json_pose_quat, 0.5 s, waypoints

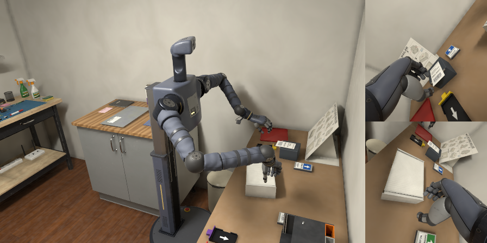R 563 -128 963, -1 0 -100, 14 99 0, 46, tips 15 16 124, 21 77 125, 4 77 126, -13 78 122, -27 80 109. L 458 370 961, 41 22 -88, -91 19 -38, 29, tips 15 -25 124, 21 -69 125, 4 -69 126, -13 -70 122, -27 -72 109. Base. Camera 730 -1289 1789, -43 81 -41, 89 44 -7
{"right": {"position": [0.563, -0.128, 0.963], "rotation": [0.004, -0.072, -0.997, 0.001], "gripper": 0.046, "thumb": [0.015, 0.016, 0.124], "index": [0.021, 0.077, 0.125], "middle": [0.004, 0.077, 0.126], "ring": [-0.013, 0.078, 0.122], "little": [-0.027, 0.080, 0.109]}, "left": {"position": [0.458, 0.370, 0.961], "rotation": [0.235, -0.635, 0.734, -0.053], "gripper": 0.029, "thumb": [0.015, -0.025, 0.124], "index": [0.021, -0.069, 0.125], "middle": [0.004, -0.069, 0.126], "ring": [-0.013, -0.070, 0.122], "little": [-0.027, -0.072, 0.109]}, "base": [0.000, 0.000, 0.000]}

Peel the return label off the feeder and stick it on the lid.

{"right": {"middle": [0.005, 0.077, 0.125]}, "left": {"position": [0.457, 0.393, 0.956], "rotation": [0.244, -0.639, 0.681, -0.260], "middle": [0.004, -0.069, 0.125]}}
